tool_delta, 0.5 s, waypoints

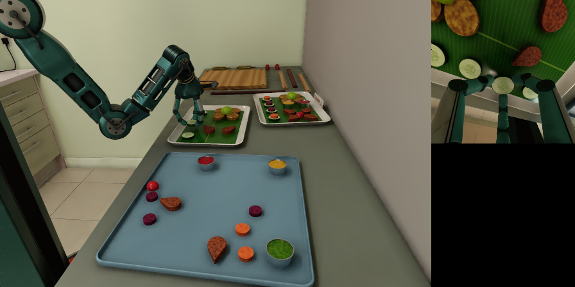R -108 391 949, 0 100 0, -30 0 -95, 39, tips 0 -28 152, 24 14 152, -24 14 152. Base. Camera 427, -3 46 89, 100 6 0

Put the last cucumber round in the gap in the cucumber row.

R500501516500500500486t500502499i496498499m504498499 B500500500
